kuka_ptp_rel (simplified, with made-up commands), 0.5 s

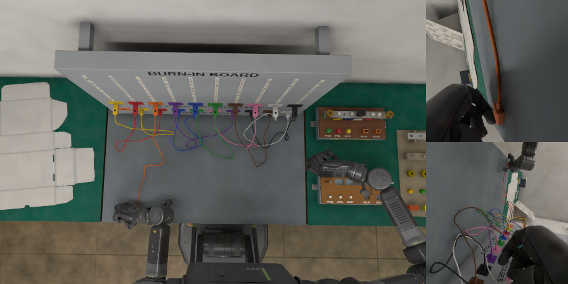R joints 10 75 -30 103 136 -45 -150, 410 -295 163, 73 34 -59, -43 90 0, 16, tips 17 25 106, 17 69 108, 7 44 74, -10 40 66, -21 39 60. L joints -27 7 0 114 -55 -95 30, 144 429 4, -59 55 -59, -68 -74 0, 13, tips 17 -27 106, 17 -67 107, 6 -43 74, -10 -40 66, -22 -39 60. Torso joints 384. Base. Camera 303 78 1275, 13 -1 -99, 2 -100 1

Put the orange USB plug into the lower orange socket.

R: PTP_REL {A1 0.04, A2 -0.01, A3 -0.03, A4 0.03, A5 -0.06, A6 0.03, A7 0.07}
L: PTP_REL {A1 3.92, A2 -1.82, A3 -2.33, A4 -2.09, A5 -2.42, A6 -1.92, A7 -0.94}
L: GRIP(13.2)
